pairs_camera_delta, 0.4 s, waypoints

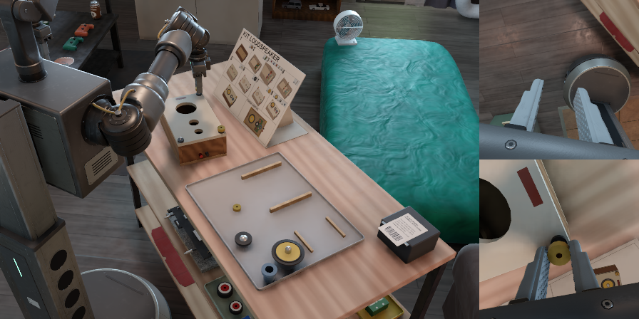R -151 -267 1828, -1 77 64, -20 -63 75, 24. L -698 -363 1745, -1 77 64, 87 33 -38, 36. Base. Camera 1892, 1 -77 -64

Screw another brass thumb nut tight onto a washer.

R: position x=+0 y=+8 z=+7 grip=-7 | L: position x=+0 y=+0 z=+0 | base forward=+0 left=+0 turn_left=+0.0
